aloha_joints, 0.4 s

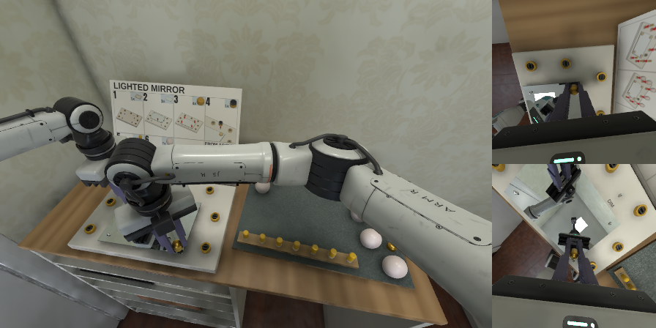R joints 75 -5 -84 81 -106 95 65, 393 104 874, 0 0 -100, 34 -94 0, 21. L joints 87 36 -96 75 90 -81 -67, 558 235 874, 1 0 -100, 96 -28 1, 21. Torso joints 368. Base. Head -11 44. Camera 151 -16 1341, 71 -14 -70, -19 -98 0
[1.519, 0.626, -1.681, 1.302, 1.565, -1.417, -1.171, 0.16, 1.306, -0.092, -1.469, 1.414, -1.852, 1.650, 1.130, 0.16, 0.368, 0.000, 0.000, 0.000, -0.191, 0.769]

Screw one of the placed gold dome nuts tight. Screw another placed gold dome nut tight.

[1.514, 0.624, -1.675, 1.294, 1.568, -1.422, -2.057, 0.09, 1.252, -0.099, -1.410, 1.413, -1.917, 1.703, 1.993, 0.09, 0.369, 0.000, 0.000, 0.000, -0.190, 0.769]
